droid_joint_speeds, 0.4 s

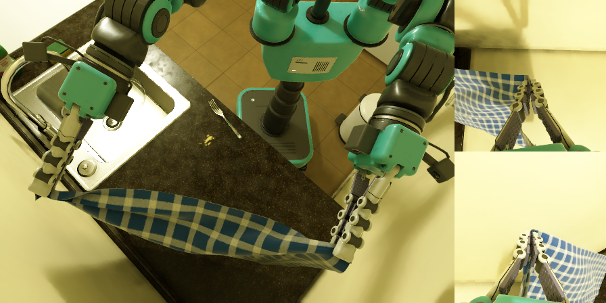R joints 32 32 74 0 21 71, 746 -624 826, 79 -49 -36, -46 -10 -88, 2. L joints -27 43 71 1 15 103, 834 -232 822, 86 -44 -27, 34 9 93, 3. Torso joints 323. Camera 857 -402 1220, -36 5 -93, 2 100 4

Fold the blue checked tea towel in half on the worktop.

[0.04, -0.17, 0.00, 0.01, 0.22, -0.04, 1.00, -0.03, -0.27, 0.10, -0.06, 0.16, 0.08, 0.96, 0.000]
